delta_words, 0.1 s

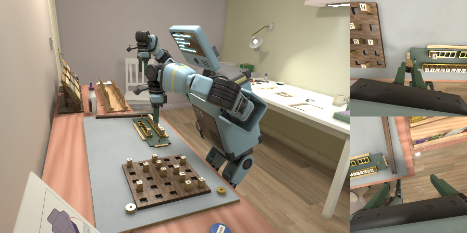R -191 252 1478, 0 100 0, -39 0 92, 110. L -69 373 966, 0 100 0, -19 0 98, 16. Base. Camera 1509, 2 35 94, 100 -4 0

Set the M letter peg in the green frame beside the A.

R right 0 L left 13 up 2 away 30 cw 19 close 16 B500500500
